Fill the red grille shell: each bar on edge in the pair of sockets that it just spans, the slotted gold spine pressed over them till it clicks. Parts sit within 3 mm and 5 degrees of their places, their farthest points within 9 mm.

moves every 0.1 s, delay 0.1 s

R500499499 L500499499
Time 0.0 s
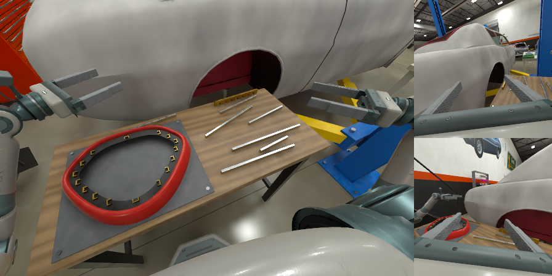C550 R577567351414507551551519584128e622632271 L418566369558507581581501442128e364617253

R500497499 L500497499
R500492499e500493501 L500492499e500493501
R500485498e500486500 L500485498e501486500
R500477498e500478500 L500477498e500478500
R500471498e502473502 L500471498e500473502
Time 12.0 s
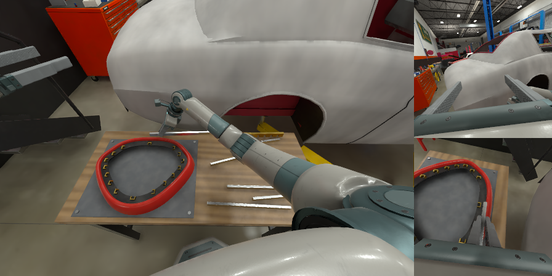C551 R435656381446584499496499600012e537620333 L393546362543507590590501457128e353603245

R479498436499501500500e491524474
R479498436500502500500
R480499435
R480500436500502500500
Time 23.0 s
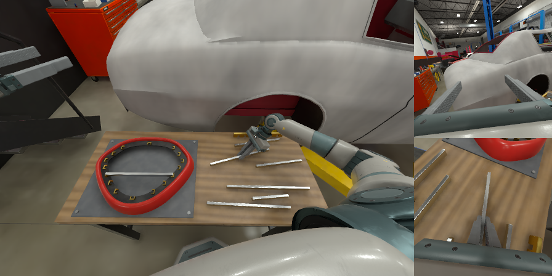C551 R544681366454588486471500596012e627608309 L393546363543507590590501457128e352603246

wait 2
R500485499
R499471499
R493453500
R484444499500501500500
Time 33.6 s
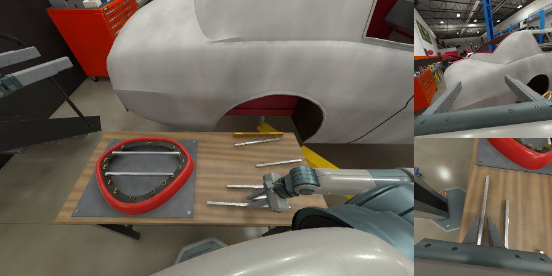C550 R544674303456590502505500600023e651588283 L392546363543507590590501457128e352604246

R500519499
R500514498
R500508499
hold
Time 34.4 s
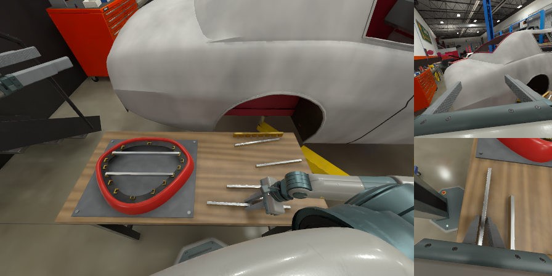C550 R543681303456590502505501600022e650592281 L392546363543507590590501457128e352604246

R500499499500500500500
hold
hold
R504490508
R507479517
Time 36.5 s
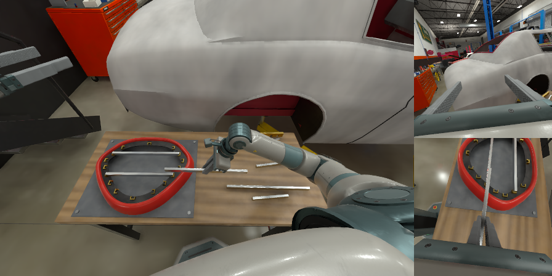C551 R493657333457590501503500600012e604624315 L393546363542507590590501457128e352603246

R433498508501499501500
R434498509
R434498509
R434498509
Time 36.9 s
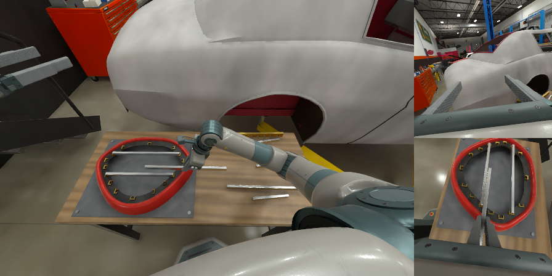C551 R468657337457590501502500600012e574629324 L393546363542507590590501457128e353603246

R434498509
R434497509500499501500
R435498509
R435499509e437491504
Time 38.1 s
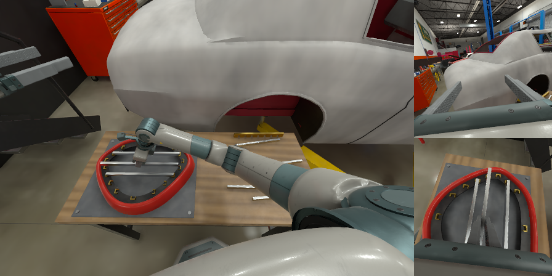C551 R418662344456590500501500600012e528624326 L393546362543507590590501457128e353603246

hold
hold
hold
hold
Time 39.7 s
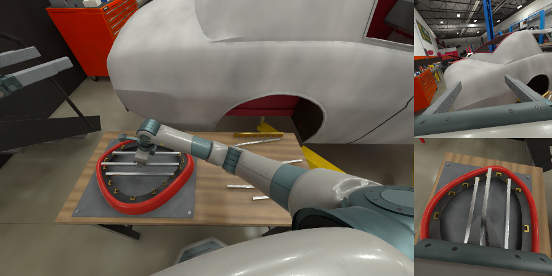C551 R418665344456590500500500600012e528625326 L393546362543507590590501457128e353604246

R501508499
R501507499
R501506499
R501505499
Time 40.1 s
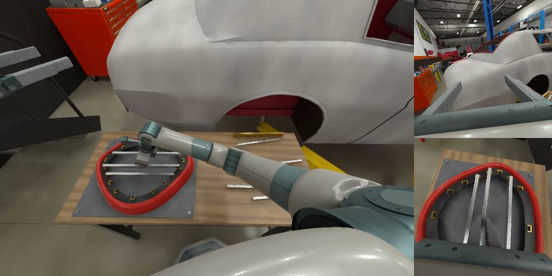C551 R418668344456590500500500600012e529626325 L393546362543507590590501457128e353604246

R501504499
hold
hold
hold
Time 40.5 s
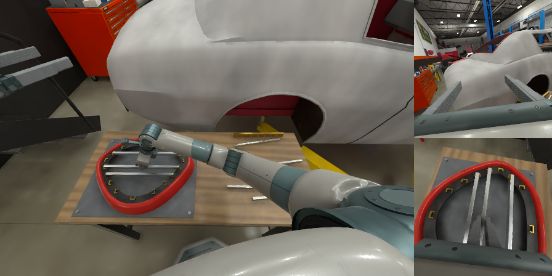C551 R418670344456590500500500600012e529626325 L393546362543507590590501457128e353604246

R502499499500500500516
hold
hold
hold
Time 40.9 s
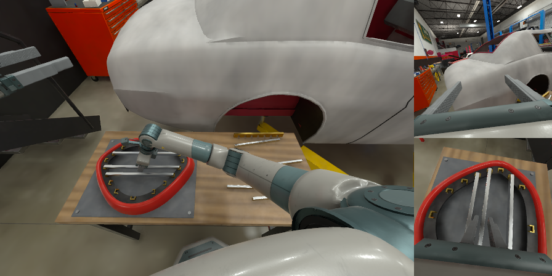C550 R418670344456590500500500600028e529626325 L393546362543507590590501457128e353604246

R502497500
R504485499
R509471499
R526465496e517498509
R545468493e534503507
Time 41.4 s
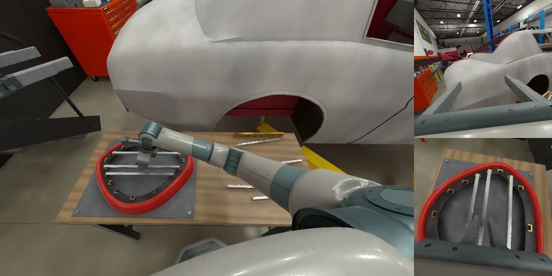C551 R420664344456590500500500600028e531625327 L393546362543507590590501457128e353604246

R561479491
R567486490500500500500
R570494490
R570498489
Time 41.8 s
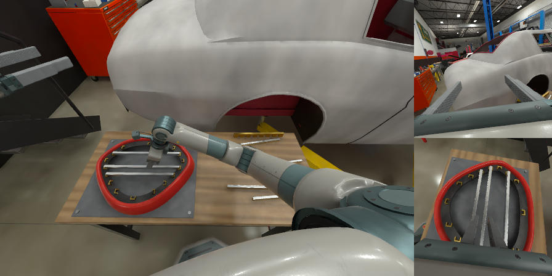C551 R438657342456590501501499600028e549628328 L393546362543507590590501457128e353604246

R571500489
R571500489e566505489
R571500489
R571500489
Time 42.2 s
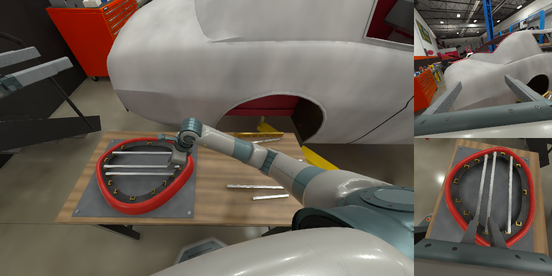C551 R459657339456590501501499600028e566629326 L393546362543507590590501457128e353604246

R571500489
R571500489499501500510
R570500489
R570500489
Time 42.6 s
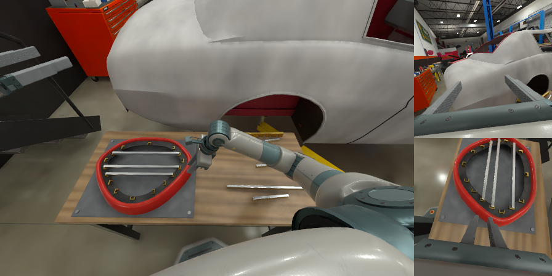C550 R485657335456590501501500600038e596626318 L393546362543507590590501457128e353603246

R570500490
R570499490
R570499490
R569499489
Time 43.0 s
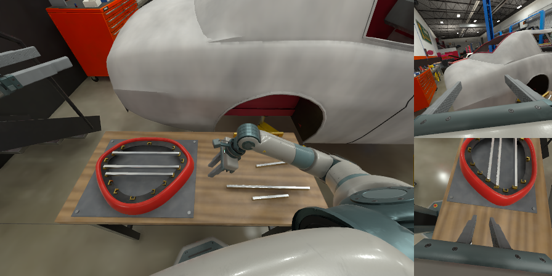C550 R506657332456590501502500600038e615619311 L393546363543507590590501457128e352603246

R569500489
R569500489
R569499489
R569499490
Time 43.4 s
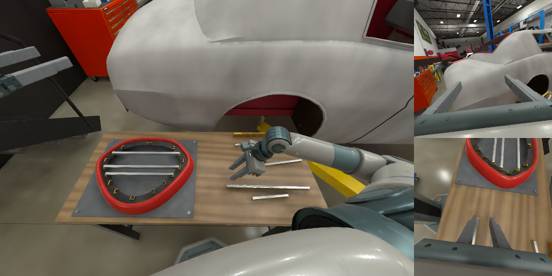C550 R532657328456590500502500600038e644593297 L393546363543507590590501457128e352604246

R569502490
R568506490
R566513490
R561521491
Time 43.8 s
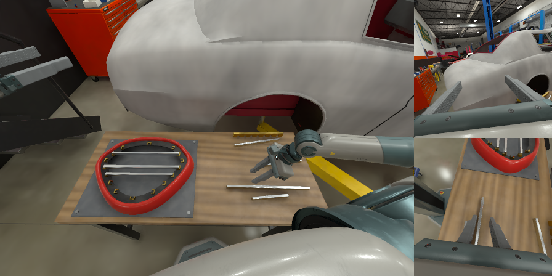C550 R555658325456590500502501600038e655558292 L392546363543507590590501457128e352604246

R546530493
R530534495
R515526497
hold
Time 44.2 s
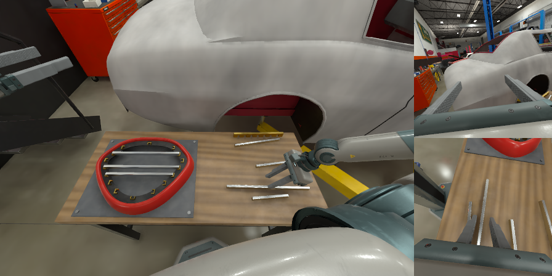C550 R570668323455590500502501600038e655551293 L392546363543507590590501457128e352604246

hold
hold
hold
R500499499
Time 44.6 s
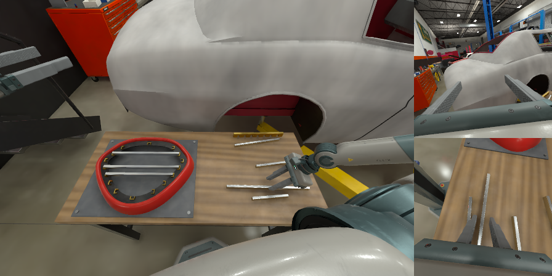C550 R571670323456590500502500600038e655552293 L392546363543507590590501457128e352603246

R500504499501501499500
R499513499
R499520498
R499523498
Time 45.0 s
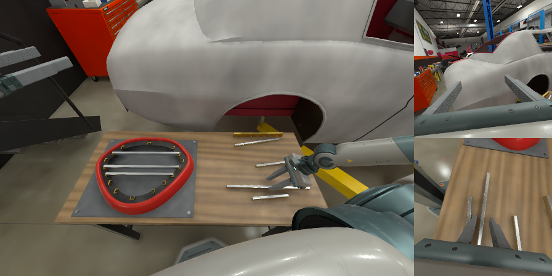C550 R571672323456590501502500600038e655554292 L392546363543507590590501457128e352603246

R500521498
R500517499
R499511499
hold
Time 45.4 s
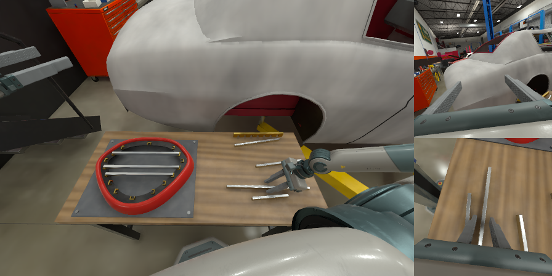C550 R570680323456590501503500600038e655564290 L392546363543507590590501457128e352603246

hold
hold
R500499499500500500462
hold
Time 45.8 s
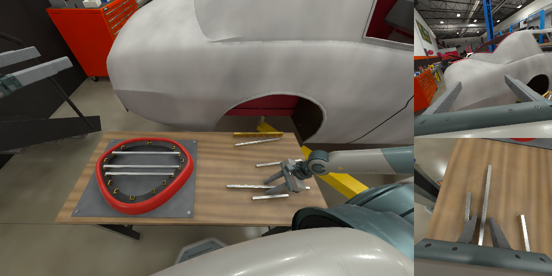C550 R570681323456590501503500600038e655565290 L392546363543507590590501457128e352603246

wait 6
R499499499
hold
hold
R499487499
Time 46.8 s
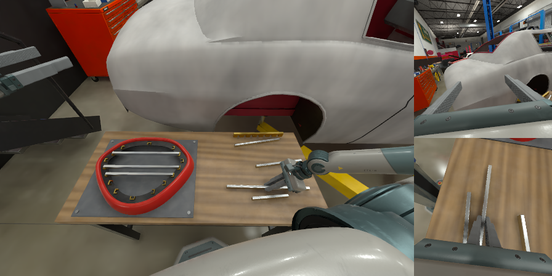C550 R570681323456590501503500600012e655565290 L392546363543507590590501457128e352604246

R498472499
R494455501
R486445501
R471447504
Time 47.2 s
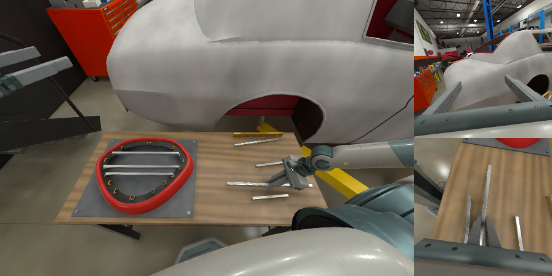C550 R568669324457590501503500600012e655553292 L392546363543507590590501457128e352604246

R456456507
R444470510
R438481512
R435489513
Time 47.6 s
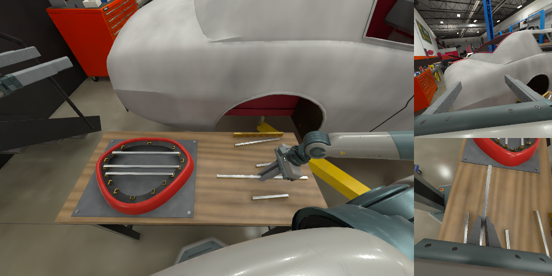C550 R555658326457590501502500600012e655560292 L393546363543507590590501457128e352604246

R433494513
R432497513
R432498513
R432498512
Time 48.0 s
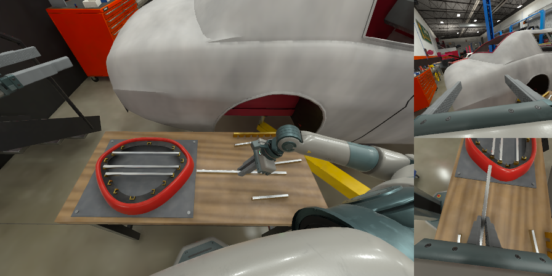C550 R532657331457590501502500600012e642595297 L392546363542507590590501457128e352603246

R432498512
R433498512
R433498512
R434498513
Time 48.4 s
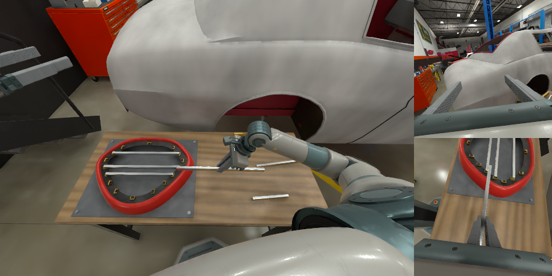C550 R510657336457590501502500600012e620616308 L393546363542507590590501457128e352603246

R434498513501499501500
R434498513
R434498512
R434498512
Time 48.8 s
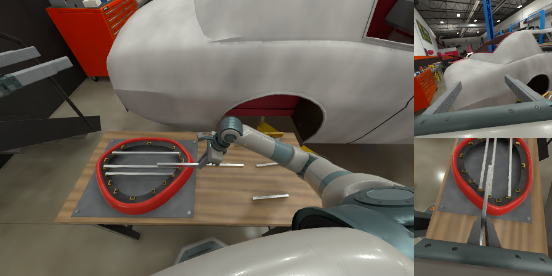C551 R484657341457590501501500600012e590627321 L393546363542507590590501457128e352603246

R434498512
R434498513
R434498513
R435498513
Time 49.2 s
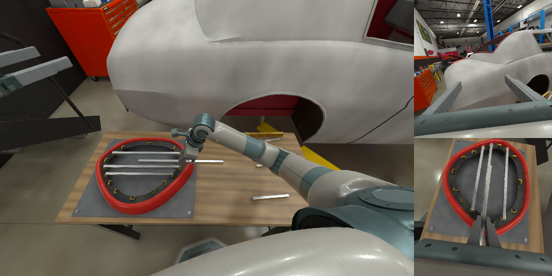C551 R464657345457590501501500600012e573628326 L393546362542507590590501457128e353603246

R435497513500500501500
R435498513
R435498513
R436501513e436487503
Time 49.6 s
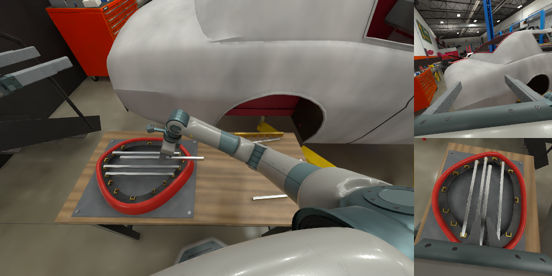C551 R442657349457590500501500600012e552626330 L393546362542507590590501457128e353603245

R438504513e439486499
R449511510e449489496
R462515507501500501500e463492495
R479512504e479497496
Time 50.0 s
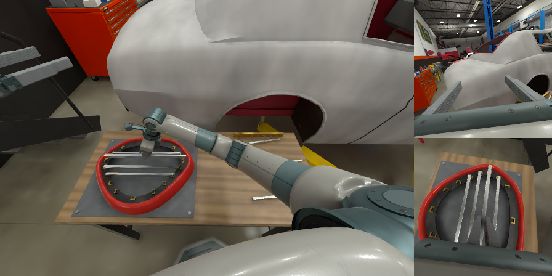C551 R420660353457590500501500600012e529621330 L393546362542507590590501457128e353604245

R492506502
R500501501500500501500
hold
R502498500
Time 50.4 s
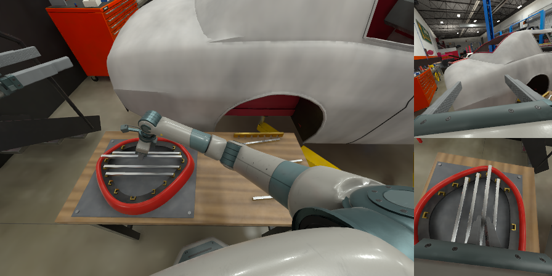C551 R418662354456590501501500600012e527621329 L393546362543507590590501457128e353603246

hold
hold
hold
hold
R503498499
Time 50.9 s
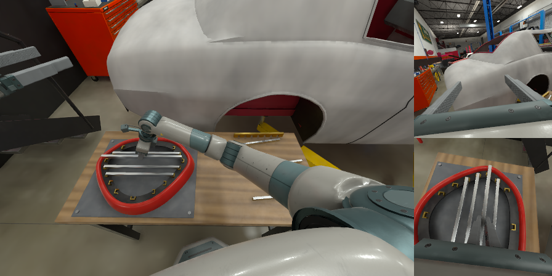C551 R418662354456590500501500600012e527621329 L393546362543507590590501457128e353603246

hold
R502498499
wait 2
R501502500
R502506500
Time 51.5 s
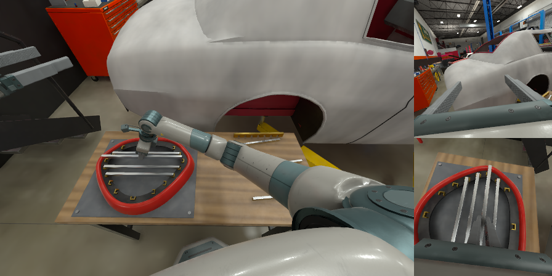C551 R418662354456590500501500600012e527621329 L393546362543507590590501457128e353603246

R502509499
R502510499
R502509499
R502508499
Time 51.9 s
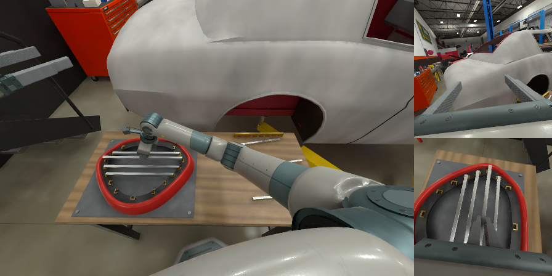C551 R418665354456590500501500600012e527622329 L393546362543507590590501457128e353603246

R502507499
R501506499
R501505499
R501504499
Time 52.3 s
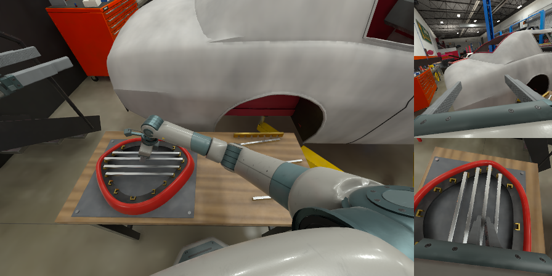C551 R418668354456590500501500600012e528622328 L393546362543507590590501457128e353603246

hold
hold
hold
hold
R501499500500500500516
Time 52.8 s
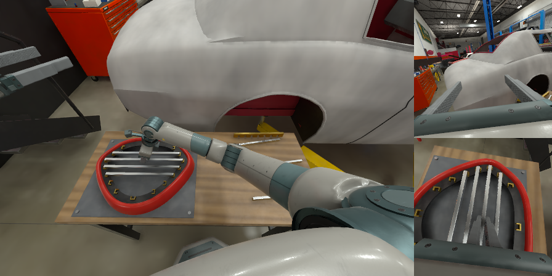C551 R418670354456590500501500600012e528623327 L393546362543507590590501457128e353603246

hold
hold
R502499499
R503491499
R507477498
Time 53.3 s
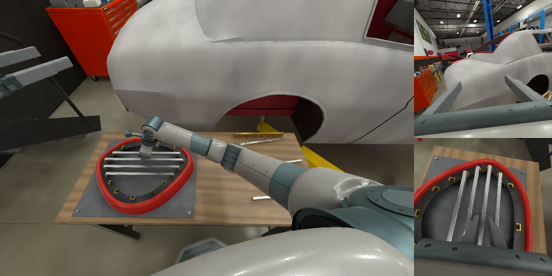C551 R418670354456590500501500600028e527623328 L393546362543507590590501457128e353603246

R518466495
R537465490e529502508
R554473485500499500500e544509504
R565483483
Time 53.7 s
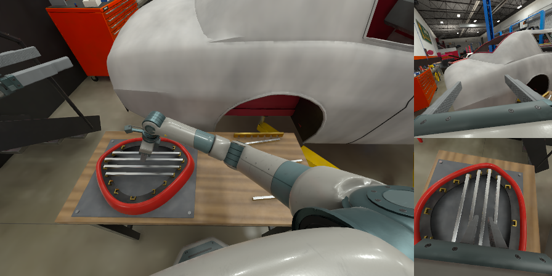C551 R423661353456590501501500600028e532622330 L393546362543507590590501457128e353603246

R570491482
R571497482499498500500
R571499481
R571500481
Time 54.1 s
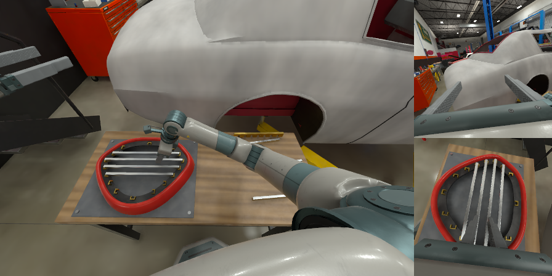C551 R445656348456590501500499600028e552626329 L393546362543507590590501457128e353603246

R571500481499498499500e565504486
R571500481
R571500481
R571500481500499500500
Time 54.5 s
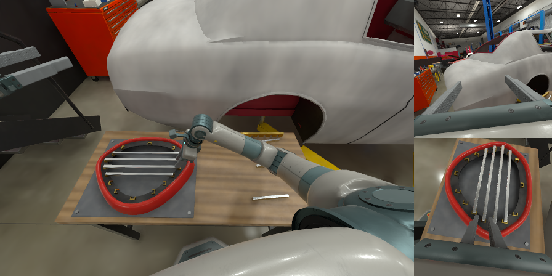C551 R468657342456590499498500600028e574628325 L393546362543507590590501457128e353604245

R571500481500498500516
R571500481
R571500481
R570500480499499500500
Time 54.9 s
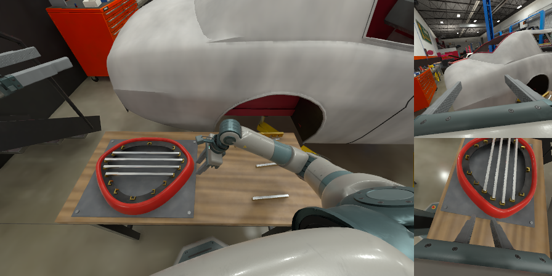C550 R491657336456590499497499600044e599625318 L393546362543507590590501457128e353604246

R570499480499498500500
R569499479
R569499479500498499500
R569500479
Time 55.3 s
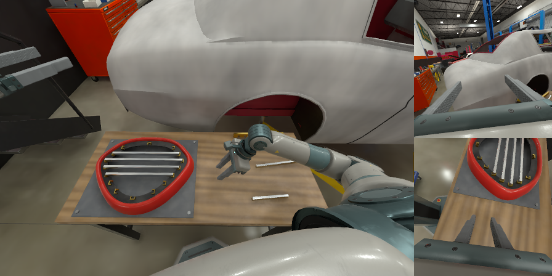C550 R518657329456590498495500600044e630608303 L393546363543507590590501457128e352604246

R569500479
R569500478500499500500
R567500477500498500500
R566502477
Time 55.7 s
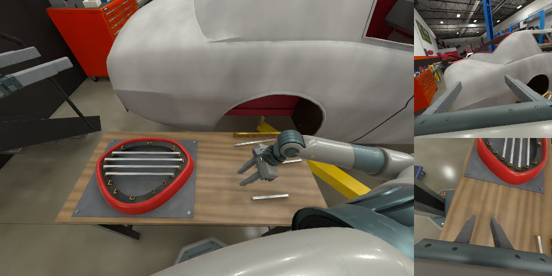C550 R541657322456590498494500600044e651579292 L392546363543507590590501457128e352604246

R564507477
R562515478500499500500
R553524481
R538533486
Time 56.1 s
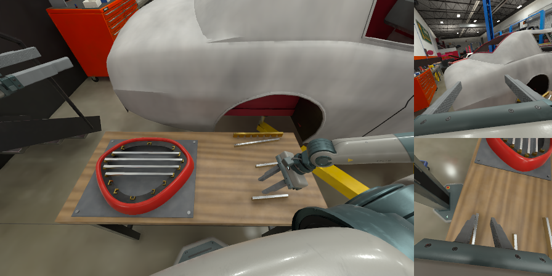C550 R562661314456590497493500600044e654545294 L392546363543507590590501457128e352604246

R523532491
R511522495
hold
hold
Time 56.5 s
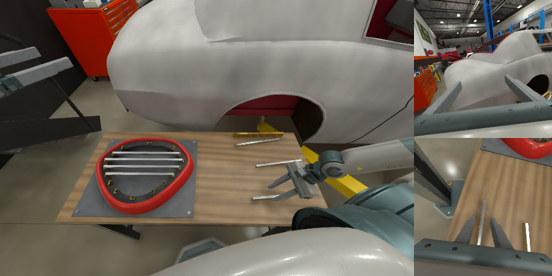C550 R570670312456590497492500600044e655547293 L392546363543507590590501457128e352604246

R499500498
hold
hold
hold
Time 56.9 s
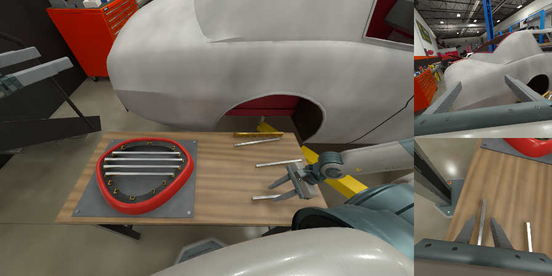C550 R571671312456590497492500600044e655548293 L392546363543507590590501457128e352604246

hold
hold
R499499499
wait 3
R499509499500499500500
R499517499
